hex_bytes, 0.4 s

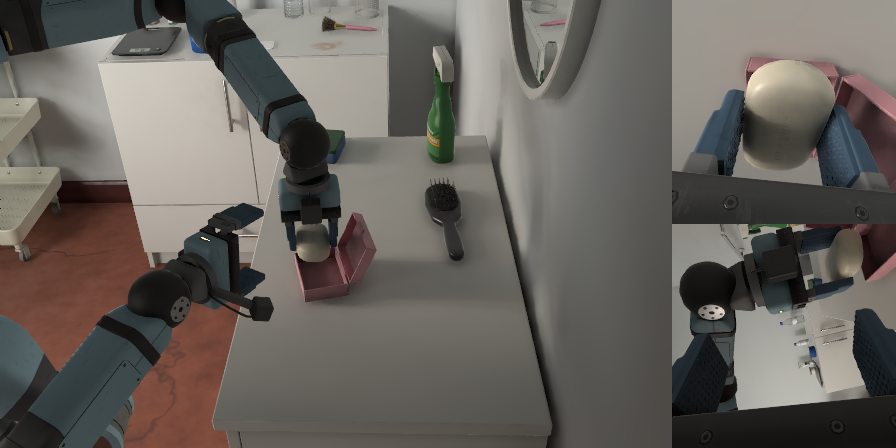R -154 607 835, 55 14 82, -8 99 -11, 94. L -74 698 975, 0 100 0, 100 0 9, 55. Camera 764, -3 57 82, 100 5 0

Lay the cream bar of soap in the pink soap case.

8008008008008008000006B382C8217FA8036F26FE
